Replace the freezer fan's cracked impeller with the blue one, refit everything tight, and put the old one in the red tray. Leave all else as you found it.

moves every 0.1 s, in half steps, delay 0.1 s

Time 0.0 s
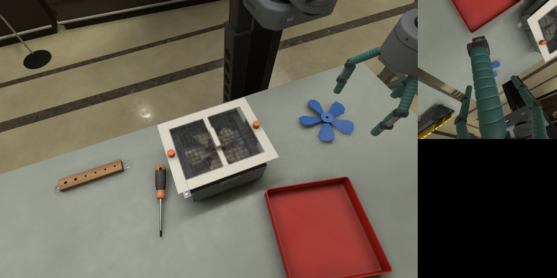C559 R585611335500600500407500464128e579528392

hold
R500494500
R500480500e500482500
R500464500e500464500
R500452500e500454500
R500448500e498456501
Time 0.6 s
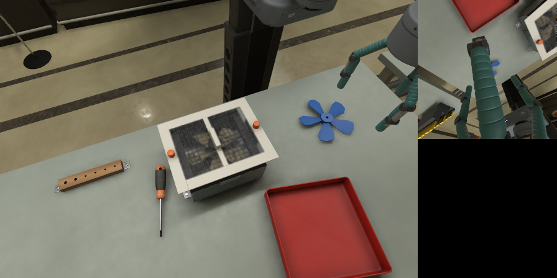C559 R585604335500600500407500464128e579521392

R499454498e500458500
R500460500e500458500
R500466500e502458499
R500480500e502470499
hold
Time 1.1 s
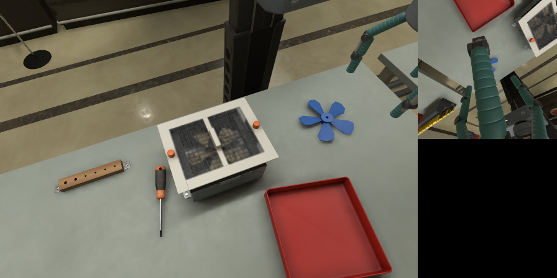C559 R585594335500600500407500464128e579511392

hold
R500500500
hold
hold
B500496498
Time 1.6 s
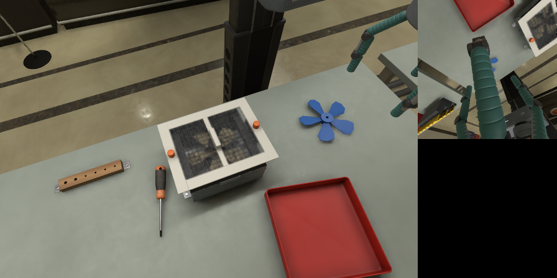C559 R585594335500600500407500464128e579511392

B500486493
B499473486
B499460480
B500450475
B501442472
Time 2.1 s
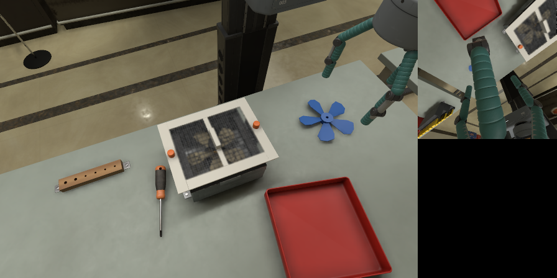C559 R562594328500600500405500469128e559511386

B502438469
B503437468
B504438468
B506442471
B507449474
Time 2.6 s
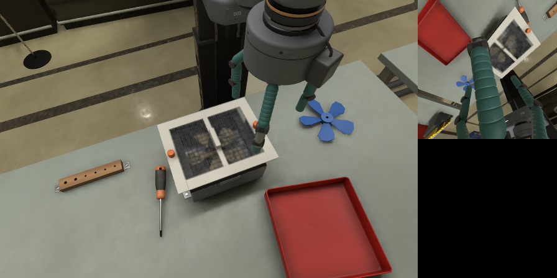C559 R509594314500600500402500481128e518511373

B506458478
B505469483
B503481490
hold
hold
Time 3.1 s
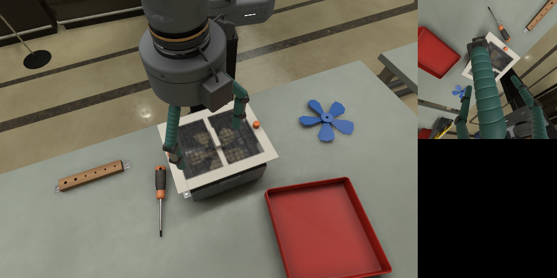C559 R491594310501600500401501486128e498511368

hold
hold
hold
hold
hold
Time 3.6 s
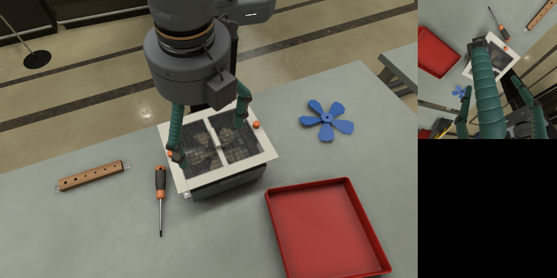C559 R492594310500600500401500486128e499511368

hold
hold
hold
R510508510500508500460
R523516522500516500460
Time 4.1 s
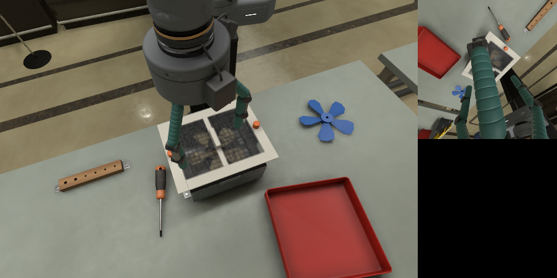C559 R493594311500600500401500488128e500510368

R543528541500528500460
R558540558500540500460
R569548569500546500460
R572550572500550500460
R574552573500552500460
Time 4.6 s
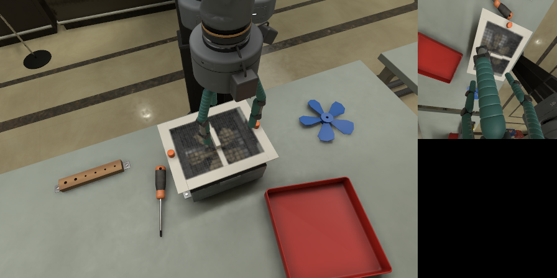C559 R508605326500600500403500524089e510506379

R572552575501552501460
R570550572501550501460
R564544564501544499468
R549532547501534499500
R529520530500522500500
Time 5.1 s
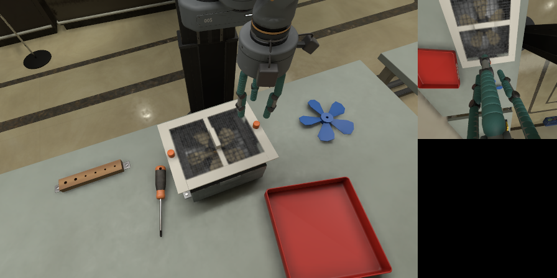C559 R526618343500600500421500561044e522505387

R513510515500510500500
hold
hold
hold
hold
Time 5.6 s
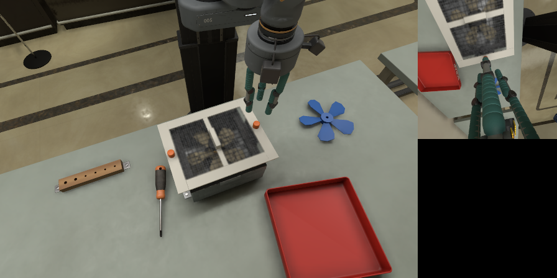C559 R527619345500600500424500565039e524505388

R501516499
R503534500
R504550498
R504560498
R501558499
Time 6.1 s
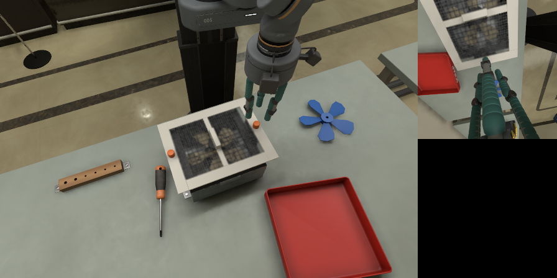C559 R528629345500600500424500565039e525508380

R500548500
R500538500
R500532500
R500522500
R500514500
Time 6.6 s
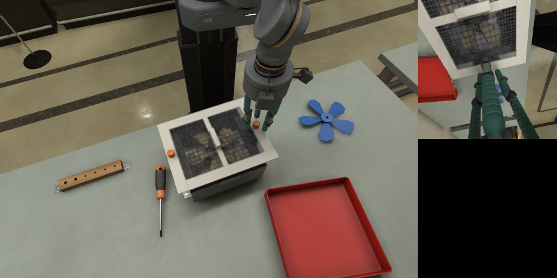C559 R528639344500600500424500565039e526513372

R500506500
R500502500
hold
hold
R500500500501500499468
hold
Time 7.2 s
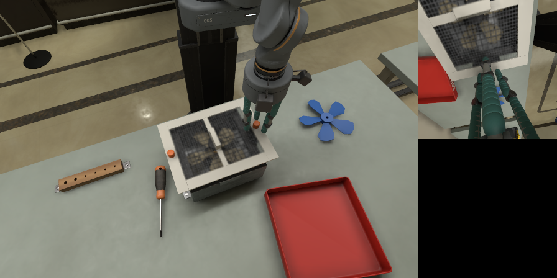C559 R528640345500600500424500565037e526513371

hold
hold
hold
hold
hold
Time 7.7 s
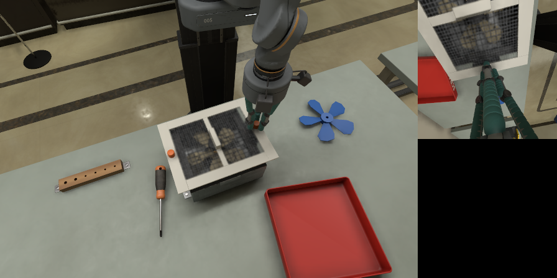C559 R528640344501600500424500565018e526513371

hold
hold
hold
R500496500
R500492500
R500486500
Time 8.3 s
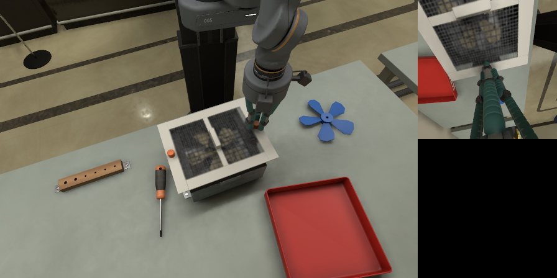C559 R528640344500600501424500565017e526513371

R500476500
R499468501
R497462500
R492450500
R480438495
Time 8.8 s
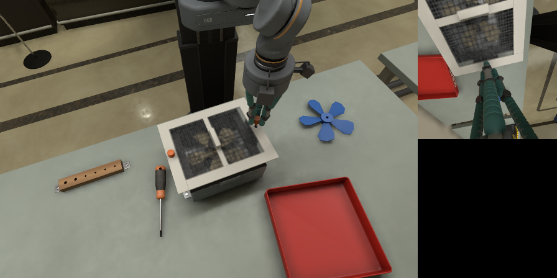C559 R527631344501600500424500565017e524509378

R452438490
R422450486
R393472481
R378490477
R374500476
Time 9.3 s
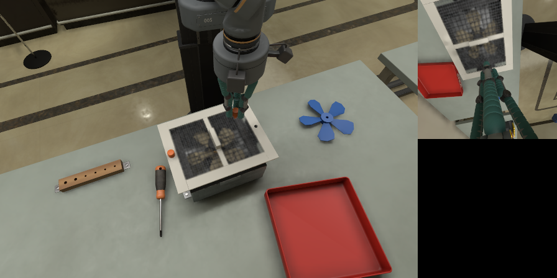C559 R506620340501600500424501565017e511505382

R375502477
R378500477
R376500476
R376500476
R375502477
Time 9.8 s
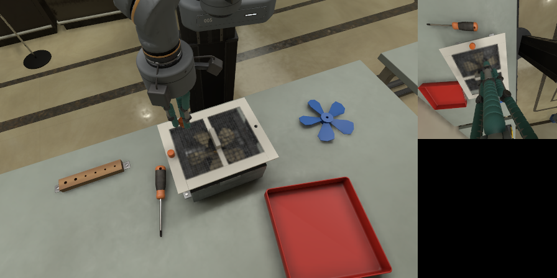C559 R472620334501600501424500565017e490508375

R376504476
R376508476
R378516477
R381528477
R383538477
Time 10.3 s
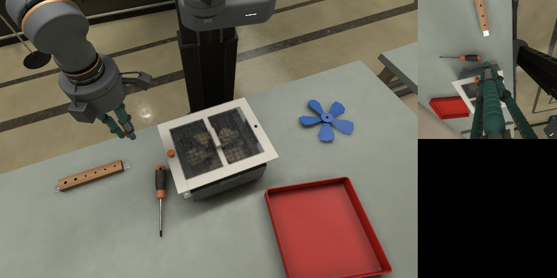C559 R439624328501600501424500565017e467517367

R386546477
R386548477
R386550477
R386550477
R386550477
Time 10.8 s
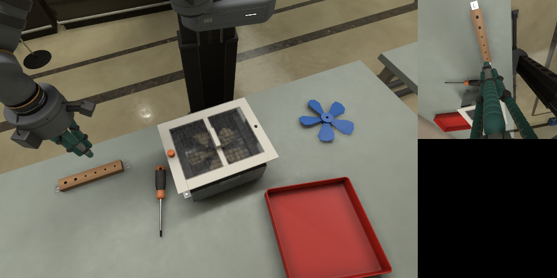C559 R409637323501600502424500565017e443536360

R396552478
R410556481
R437548484
R466536489
R488518492
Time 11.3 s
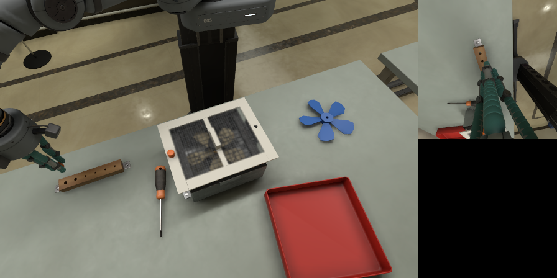C559 R388649319501600501424500565017e428560359

hold
hold
hold
hold
R497506497
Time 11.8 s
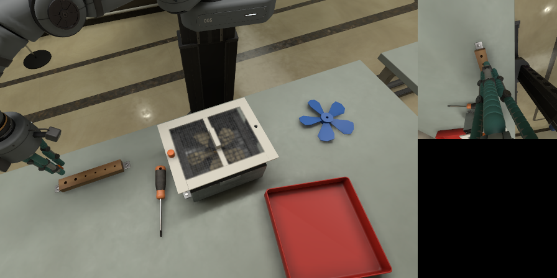C559 R388650319501600500424500565017e428560359

R496512493
R491518489
R488522483
R491524486
R497516494
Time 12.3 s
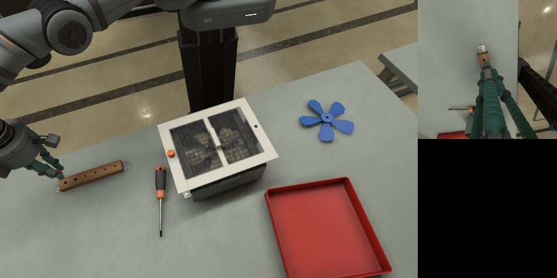C559 R386655316500600501424500565017e426575359

hold
hold
hold
hold
hold
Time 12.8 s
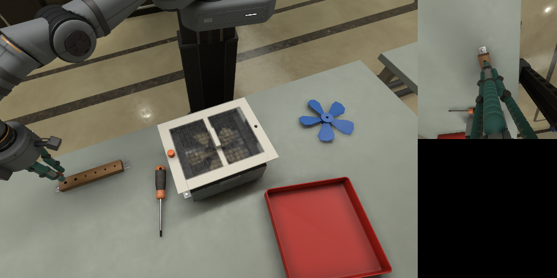C559 R386655316500600500424500565017e425576359

R504500501e491530519 B501499500
R510500504e488544524 B501496500
R512502508e494530527 B501493500
R516500510e498518523 B502491500
R523500508e500516520 B502489500
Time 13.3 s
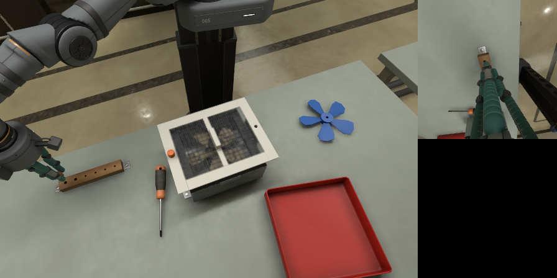C559 R386655316500600500424500565017e421583363

R527502506 B502488500
R523500511 B503488500
R521500509 B503488500
R523500508 B502489500
R519500507 B501491500
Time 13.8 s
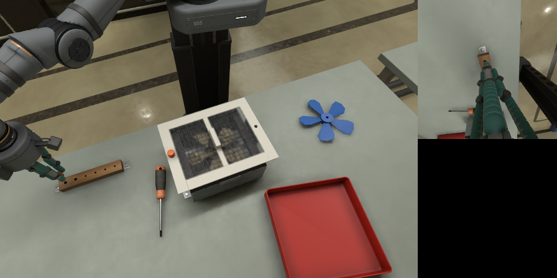C559 R386655316500600500424500565017e417586366

R513500507 B501494500
R509500503 B501496500
R506500500
hold
hold
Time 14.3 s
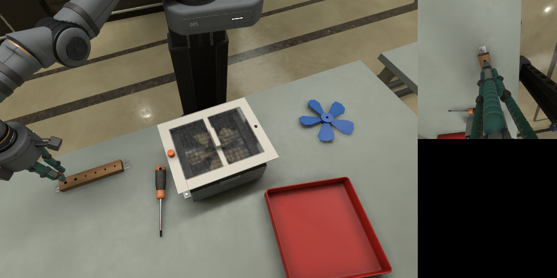C559 R386656316501600501424500565017e416586366

hold
hold
R499498499
R497490497
R497480494
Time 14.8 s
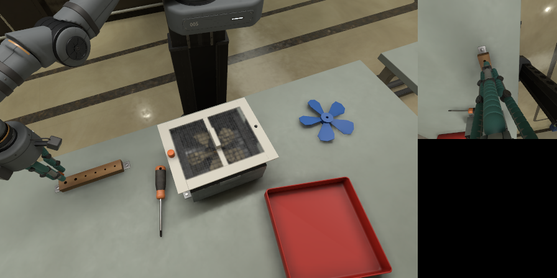C559 R386655316501600500424500565017e416585366

R496476493e497466492
R494478492
R497484494
hold
hold
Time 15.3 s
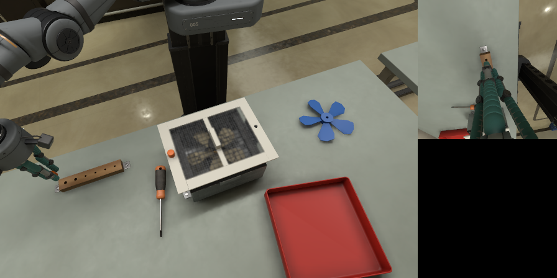C559 R385650314501600500424500565017e415580364

hold
hold
R499508499
R499514499e500496500
R499524499e500498500
R499530499e500504500
